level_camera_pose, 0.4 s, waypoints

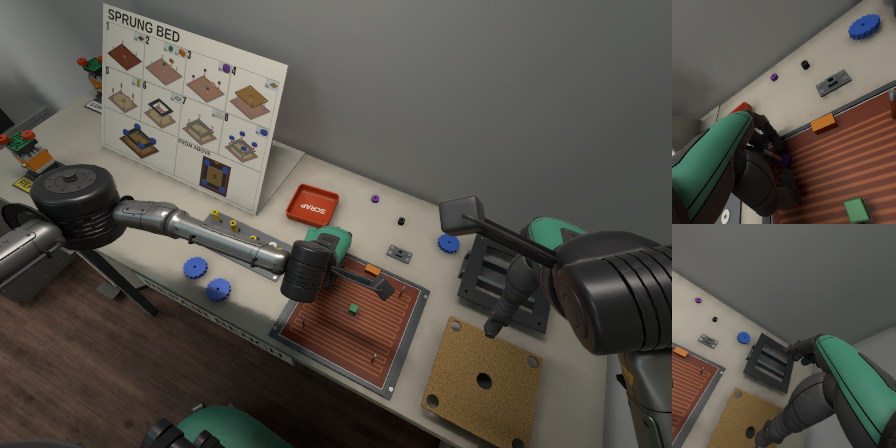R 212 363 168, 0 100 0, 52 0 85, 96, tips 15 -12 123, 21 106 124, 4 106 125, -13 107 122, -28 104 102. L 24 600 305, 1 100 4, -29 4 -96, 14, tips 17 -26 107, 17 -67 108, 6 -44 69, -10 -42 60, -21 -39 54. Base. Camera 603, 3 83 56, 100 -4 0
R553591292500600500552500585096t500500500i500500500m500500500r500500500l500500500 L506650326501600504471504404014t500500500i500500500m500500500r500500500l500500500 B500500500

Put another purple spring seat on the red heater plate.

L505645327501600504471504404015m500500505r500503504l500500504
